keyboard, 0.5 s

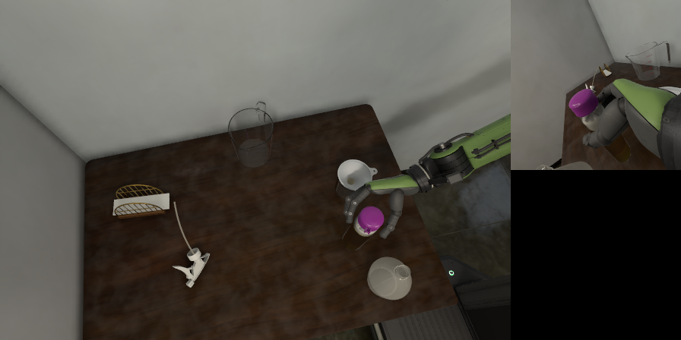R 213 747 218, -41 46 -79, -89 -2 45, 63, tips 15 8 124, 21 86 126, 3 86 125, -13 86 122. Camera 898, -4 90 43, 100 5 0

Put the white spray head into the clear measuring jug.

> d6 r4 w15 q3 l1 z22 thumb 0 -6 0 index 0 5 0 middle 1 8 0 ring 0 8 0
